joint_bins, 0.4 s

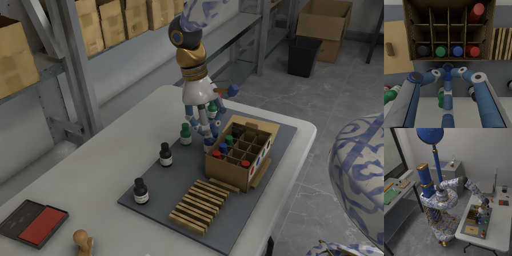R joints -5 56 5 87 -6 51 -59, 522 69 653, -23 -5 -97, 29 95 -11, 15, tips 0 -15 146, 13 7 145, -14 8 146. Torso joints 412. Base. Camera 90 579 1147, 56 -59 -59, -73 -68 -3

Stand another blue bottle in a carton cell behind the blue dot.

129 102 130 138 129 144 129 0 128 128 128 128 128 128 128 128 128 128 128 128 128
